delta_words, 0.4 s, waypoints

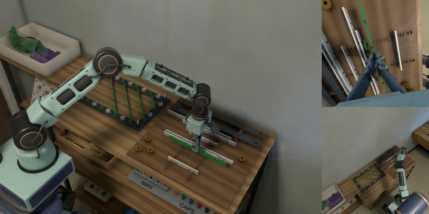R 145 1073 932, 0 100 0, -56 0 -83, 4. Base. Camera 1147, 0 67 74, 100 0 0

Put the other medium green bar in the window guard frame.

R left 50 up 23 away 46 cw 5 close 4
